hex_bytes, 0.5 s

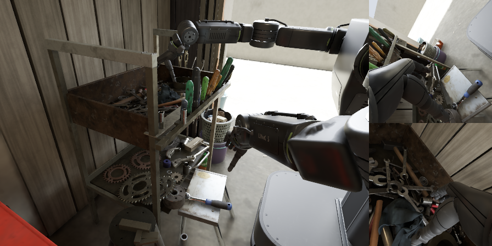R -81 252 831, 1 100 1, -98 1 21, 81, tips 13 -11 103, 18 87 105, 3 89 105, -11 90 103, -24 88 86. L 161 392 506, -23 96 12, -30 5 -95, 81, tips 13 11 103, 18 -89 104, 3 -89 105, -11 -90 102, -23 -88 86. Camera 921, 2 48 88, 100 -4 0

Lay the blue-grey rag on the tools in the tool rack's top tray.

82A70C33B800800800000800800800800800800800800800800800800800800800800800800800800800000800800800800800800800800800800800800800800800
